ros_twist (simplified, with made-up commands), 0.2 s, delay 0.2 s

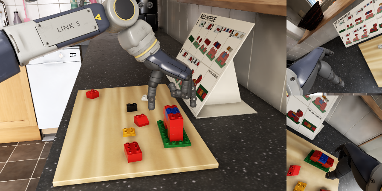R 560 -407 1009, 1 3 -100, 95 -32 0, 56, tips 15 -1 124, 15 96 125, 6 44 74, -10 40 66, -21 39 59. L 536 146 1218, 0 0 -100, -100 0 0, 96, tips 15 12 123, 21 -106 124, 4 -106 125, -13 -107 122, -28 -104 102. Base. Camera 286 -906 1253, 35 86 -36, 92 -39 -3

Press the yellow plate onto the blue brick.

right_twist: {linear: {x: -0.146, y: 0.126, z: -0.056}, angular: {x: -0.05, y: 0.00, z: 0.09}}
right_gripper: {position: 0.030}
right_thumb: {thumb_x: 0.005, thumb_y: 0.038, thumb_z: -0.054}
right_index: {index_x: 0.005, index_y: -0.035, index_z: -0.042}
right_middle: {middle_x: 0.000, middle_y: 0.000, middle_z: 0.000}
right_ring: {ring_x: 0.000, ring_y: 0.000, ring_z: 0.000}
right_little: {little_x: 0.000, little_y: 0.000, little_z: 0.000}
left_twist: {linear: {x: 0.000, y: 0.000, z: 0.000}, angular: {x: 0.00, y: 0.00, z: 0.00}}
left_gripper: {position: 0.096}
left_thumb: {thumb_x: 0.000, thumb_y: 0.000, thumb_z: 0.000}
left_index: {index_x: 0.000, index_y: 0.000, index_z: 0.000}
left_middle: {middle_x: 0.000, middle_y: 0.000, middle_z: 0.000}
left_ring: {ring_x: 0.000, ring_y: 0.000, ring_z: 0.000}
left_little: {little_x: 0.000, little_y: 0.000, little_z: 0.000}
cmd_vel: {linear: {x: 0.000, y: 0.000}, angular: {z: 0.00}}
